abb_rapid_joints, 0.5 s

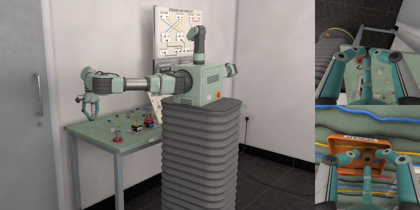R joints 66 88 -88 67 -105 83 74, 310 -709 39, 0 0 -100, 51 86 0, 38, tips 0 -27 147, 23 14 147, -23 13 147. L joints 97 65 -94 101 -123 111 30, 469 396 175, 0 0 -100, 86 50 0, 7, tips 0 11 146, 10 -5 145, -10 -6 145. Torso joints 380. Base. Camera -776 1480 632, 57 -79 -23, -81 -59 0
T_ROB_R: MoveAbsJ [65.9,88.5,-87.7,67.5,-105.5,82.6,74.3], vmax, fine, tool0;
T_ROB_R: g_MoveTo 38.2;
T_ROB_R: Set_thumb [0.0,-27.3,147.0];
T_ROB_R: Set_index [23.3,13.8,146.9];
T_ROB_R: Set_middle [-23.3,13.4,146.6];
T_ROB_L: MoveAbsJ [96.9,64.9,-94.2,100.7,-123.1,111.2,29.7], vmax, fine, tool0;
T_ROB_L: g_MoveTo 7.0;
T_ROB_L: Set_thumb [0.0,11.5,145.8];
T_ROB_L: Set_index [10.3,-5.4,145.2];
T_ROB_L: Set_middle [-9.7,-6.0,145.1];
Set_torso [380.5];
Set_base [0.0,0.0,0.0];

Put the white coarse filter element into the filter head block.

T_ROB_R: MoveAbsJ [70.5,94.1,-79.9,92.8,-118.0,96.2,81.2], vmax, fine, tool0;
T_ROB_R: g_MoveTo 39.9;
T_ROB_R: Set_thumb [0.0,-27.9,147.0];
T_ROB_R: Set_index [24.0,14.4,146.9];
T_ROB_R: Set_middle [-24.4,13.8,146.6];
T_ROB_L: MoveAbsJ [96.9,64.9,-94.2,100.6,-123.1,111.2,29.7], vmax, fine, tool0;
T_ROB_L: g_MoveTo 24.3;
T_ROB_L: Set_thumb [0.0,-11.9,131.4];
T_ROB_L: Set_index [-21.4,12.6,117.2];
T_ROB_L: Set_middle [22.1,9.9,117.4];
Set_base [0.1,0.0,0.0];
